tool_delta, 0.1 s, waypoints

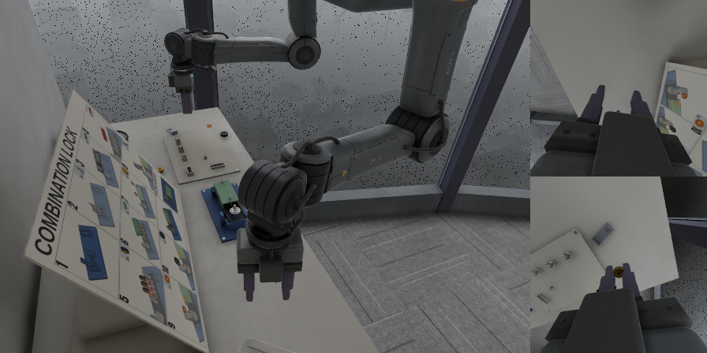R -243 522 1066, -1 100 0, -12 -1 99, 17. L 13 506 365, 0 100 0, -100 0 -6, 49. Base. Camera 595, 1 60 80, 100 -2 0

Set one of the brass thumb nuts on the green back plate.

R491466494500499464495 L501500500500500500500 B500500500
